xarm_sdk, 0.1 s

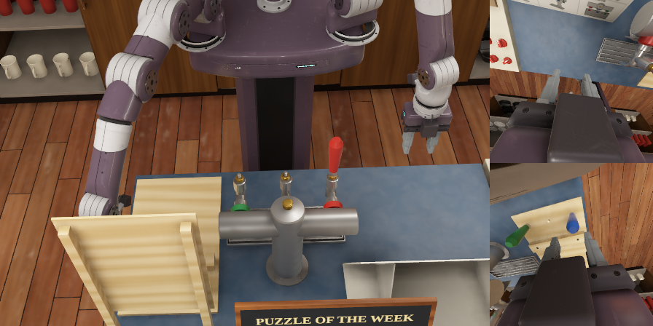R 552 -373 168, -2 1 -100, -6 -100 -1, 48. L 353 314 318, -1 0 -100, -1 -100 0, 44. Base. Camera 1235 -33 1326, -64 -4 -76, 0 100 -5
right.set_servo_cartesian([552.3, -373.1, 167.9, -179.7, 1.2, -3.3])
right.set_gripper_position(438)
left.set_servo_cartesian([352.7, 314.2, 317.6, -179.9, 0.3, -0.7])
left.set_gripper_position(395)
base.move(0.0, 0.0, 0.0)

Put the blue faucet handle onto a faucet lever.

right.set_servo_cartesian([554.3, -378.6, 149.6, -180.2, 0.4, -0.3])
left.set_servo_cartesian([352.6, 314.2, 317.5, -179.9, 0.4, -0.7])
base.move(0.0, 0.1, 0.0)
